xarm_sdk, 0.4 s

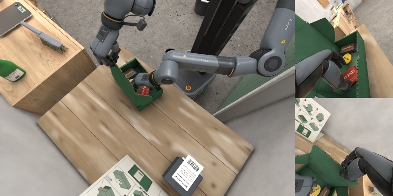R 686 -11 279, -4 0 -100, 100 4 -4, 0, tips 17 38 123, 24 53 124, 6 52 125, -13 50 121. L 605 62 55, 8 5 -100, -51 86 1, 52, tips 17 -12 124, 27 -80 125, 6 -80 124, -16 -81 121. Base. Camera 783 318 754, -20 -27 -94, -76 65 -2
right.set_servo_cartesian([685.6, -10.9, 279.3, -177.6, 0.0, 92.5])
right.set_gripper_position(0)
right.move_thumb(17.1, 37.7, 123.4)
right.move_index(24.0, 52.7, 123.8)
right.move_middle(5.6, 51.6, 124.6)
right.move_ring(-12.9, 50.2, 120.7)
left.set_servo_cartesian([605.3, 61.8, 55.2, 179.6, 5.4, -149.5])
left.set_gripper_position(457)
left.move_thumb(17.2, -12.3, 123.8)
left.move_index(26.6, -80.4, 124.7)
left.move_middle(5.6, -80.4, 124.3)
left.move_ring(-15.6, -80.8, 121.2)
base.move(0.0, 0.0, 0.0)

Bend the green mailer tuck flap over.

right.set_servo_cartesian([685.1, -10.9, 280.4, -177.7, 0.0, 92.5])
right.move_thumb(18.4, 53.6, 117.4)
right.move_index(23.0, 43.8, 119.9)
right.move_middle(5.6, 46.2, 121.7)
right.move_ring(-13.0, 48.8, 120.0)
left.set_servo_cartesian([603.2, 78.6, 119.5, 180.4, 8.3, -155.2])
left.set_gripper_position(356)
left.move_thumb(17.2, -18.9, 123.8)
left.move_index(26.4, -74.8, 124.7)
left.move_middle(5.6, -74.5, 124.3)
left.move_ring(-14.6, -74.8, 121.3)
